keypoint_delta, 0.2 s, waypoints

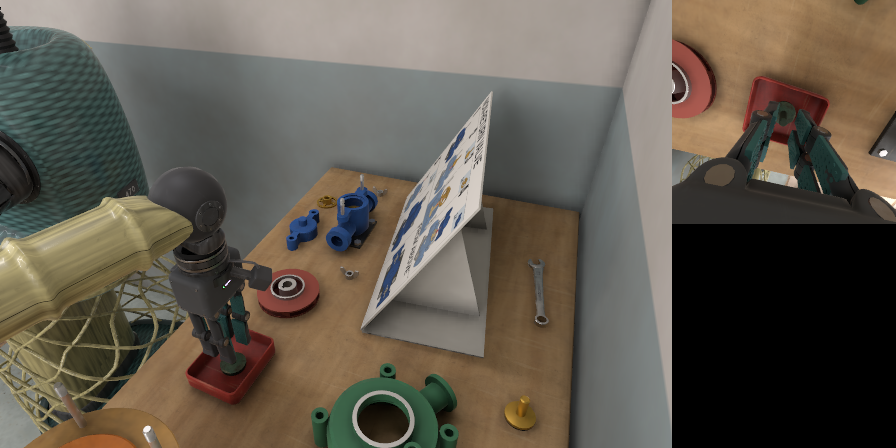R -180 504 437, 0 100 0, -42 1 -91, 24. Camera 569, -2 58 82, 100 4 0

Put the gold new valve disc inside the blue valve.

R509464499500500500501500500
